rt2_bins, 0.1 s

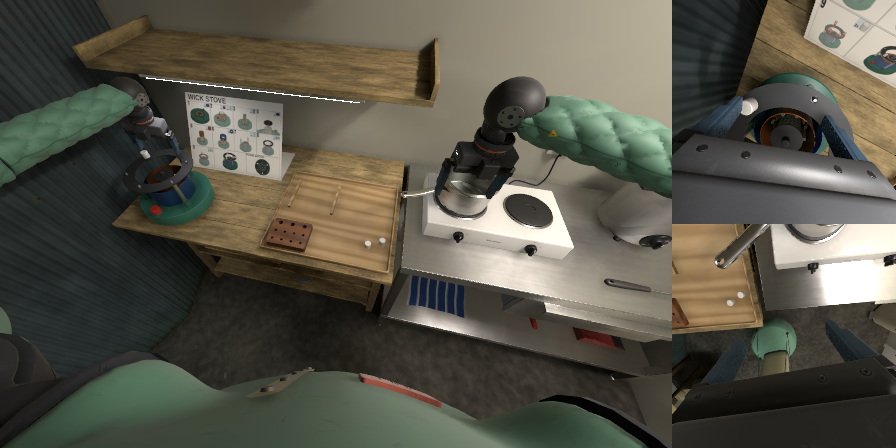R 586 -258 1125, 0 0 -100, 0 -100 0, 110. L 832 704 1004, 12 20 -97, 10 -98 -19, 110. Base. Camera 137 9 1556, 60 5 -80, 9 -100 0

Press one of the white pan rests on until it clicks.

0 128 128 128 128 128 128 0 128 128 128 128 128 128 0 128 128 128
